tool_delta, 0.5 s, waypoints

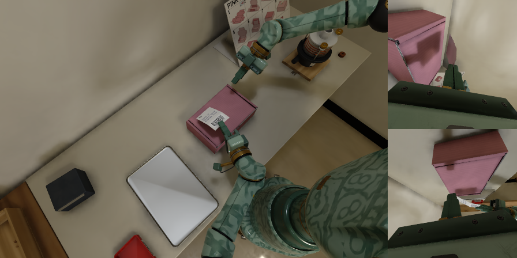R 146 659 484, -54 74 -40, 69 13 -71, 0. L 82 667 293, -37 22 90, -16 -97 17, 0. Base. Camera 827, -3 92 39, 100 3 0

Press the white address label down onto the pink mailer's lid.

R500500500500500500501 L425485539499501500499 B500500500
